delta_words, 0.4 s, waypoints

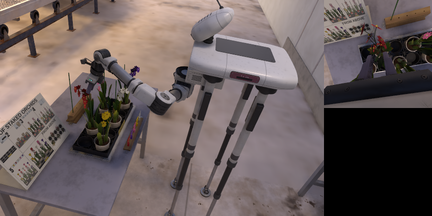R -289 770 1102, -32 94 6, 19 0 98, 26. Base. Camera 1107, 8 61 79, 99 -13 0

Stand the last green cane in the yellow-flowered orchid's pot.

R right 3 up 52 away 9 tipaway 0 B500501500
